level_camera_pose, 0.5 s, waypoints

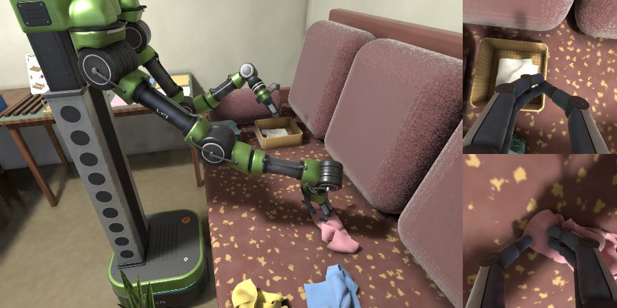R 274 735 711, 26 96 7, 65 -12 -75, 23, tips 0 -21 145, 12 20 147, -12 19 147. L 185 573 1202, 52 85 7, 14 0 -99, 0, tips 0 6 144, 12 -3 146, -12 -2 146. Base. Camera 1454, -3 55 84, 100 5 0
R569684428526596507565488425023t500500500i500500500m500500500 L546643551552585507514500401000t500500500i500500500m500500500 B500500500

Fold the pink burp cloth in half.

R568684428531595501563481425023t500500501i500501500 L546643551552585508514500401000t500501499i500501500m500501500
